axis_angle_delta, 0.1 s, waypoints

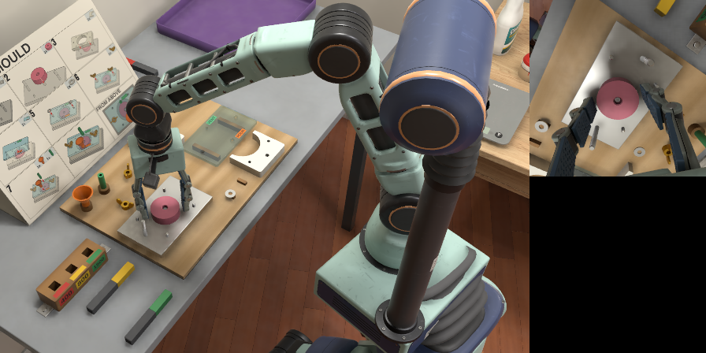R 408 279 54, 0 0 -100, 50 87 1, 70. Base. Camera -338 754 1124, 46 -47 -75, -71 -71 1

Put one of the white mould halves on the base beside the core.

position: -0.7 -0.7 2.0
base: 0.0 0.0 0.0
